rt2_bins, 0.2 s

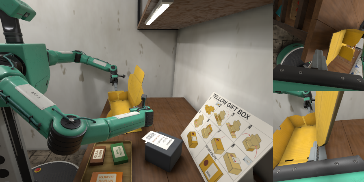R 662 -110 888, -1 98 -20, 100 2 3, 2. L 593 301 885, 0 -71 -71, -2 -71 71, 0. Base. Camera 454 -935 1277, 24 92 -31, 97 -25 0

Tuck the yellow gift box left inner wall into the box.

0 128 128 128 128 128 128 255 128 110 104 127 131 131 252 128 128 128
